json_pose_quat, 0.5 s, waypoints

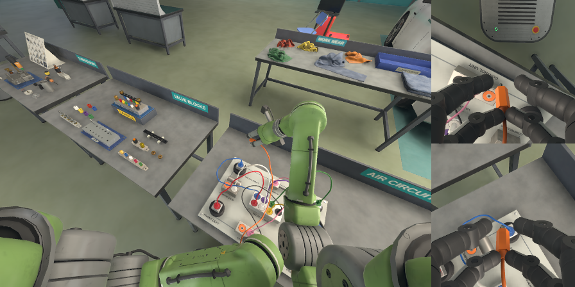R 530 -138 389, 46 30 -83, 54 -84 0, 20, tips 19 -18 147, 18 18 147, -18 9 146, -18 -10 147. L 142 -75 238, 8 -1 -100, 1 100 -1, 19, tips 18 18 147, 18 -17 146, -18 -6 143, -18 10 146. Base. Camera 107 9 868, 63 2 -78, 3 -100 0
{"right": {"position": [0.530, -0.138, 0.389], "rotation": [0.082, -0.918, -0.272, -0.277], "gripper": 0.020, "thumb": [0.019, -0.018, 0.147], "index": [0.018, 0.018, 0.147], "middle": [-0.018, 0.009, 0.146], "ring": [-0.018, -0.010, 0.147]}, "left": {"position": [0.142, -0.075, 0.238], "rotation": [0.041, 0.004, 0.999, -0.004], "gripper": 0.019, "thumb": [0.018, 0.018, 0.147], "index": [0.018, -0.017, 0.146], "middle": [-0.018, -0.006, 0.143], "ring": [-0.018, 0.010, 0.146]}, "base": [0.000, 0.000, 0.000]}

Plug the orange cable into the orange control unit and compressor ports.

{"right": {"position": [0.531, -0.142, 0.388], "rotation": [0.084, -0.918, -0.272, -0.278], "thumb": [0.019, -0.017, 0.147], "index": [0.018, 0.017, 0.146], "middle": [-0.020, 0.002, 0.143], "ring": [-0.021, -0.005, 0.145]}, "left": {"position": [0.143, -0.078, 0.238], "rotation": [0.041, 0.004, 0.999, -0.002], "thumb": [0.018, 0.018, 0.146], "middle": [-0.018, 0.007, 0.137], "ring": [-0.018, -0.001, 0.142]}, "base": [0.001, -0.001, 0.000]}
